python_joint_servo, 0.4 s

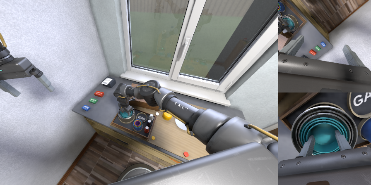R joints 74 -13 -117 38 -63 8 18, 573 -2 67, 0 0 -100, -78 -63 0, 57. L joints 146 38 -130 108 -76 39 150, 469 330 521, 0 0 -100, 0 100 0, 110. Torso joints 841. Base. Camera 129 -17 777, 68 -15 -72, -22 -98 0
right.servo_j([1.292, -0.230, -2.049, 0.672, -1.097, 0.137, 0.321])
right.gripper.move(0.057)
left.servo_j([2.544, 0.655, -2.275, 1.893, -1.325, 0.680, 2.623])
left.gripper.move(0.110)
torso.move(0.841)
base.move(0.000, 0.000, 0.000)

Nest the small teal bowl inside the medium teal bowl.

right.servo_j([1.291, -0.232, -2.051, 0.668, -1.097, 0.138, 0.320])
right.gripper.move(0.047)
